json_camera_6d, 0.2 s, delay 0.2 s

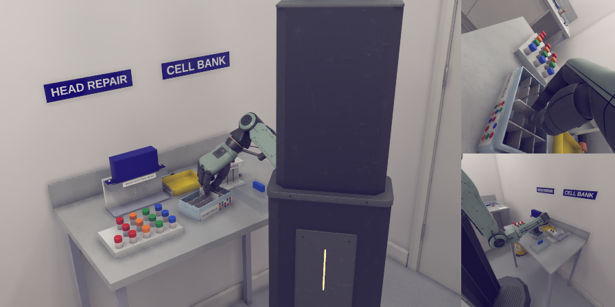R -73 124 1632, -25 83 50, -78 13 -61, 0, tips 20 48 148, 22 64 150, 8 54 75, -14 52 67. Base. Camera 821, -4 -92 -40
{"arm": {"position": [-0.073, 0.124, 1.632], "rotation": [0.568, 0.546, -0.616, -0.783, 0.127, -0.609], "gripper": 0.000, "thumb": [0.020, 0.048, 0.148], "index": [0.022, 0.064, 0.150], "middle": [0.008, 0.054, 0.075], "ring": [-0.014, 0.052, 0.067]}, "base": [0.000, 0.000, 0.000]}

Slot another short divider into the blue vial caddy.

{"arm": {"position": [-0.073, 0.138, 1.638], "rotation": [0.568, 0.545, -0.617, -0.783, 0.128, -0.608], "gripper": 0.000, "thumb": [0.022, 0.059, 0.144], "index": [0.024, 0.053, 0.146], "middle": [0.008, 0.054, 0.075], "ring": [-0.014, 0.052, 0.067]}, "base": [0.000, 0.000, 0.000]}
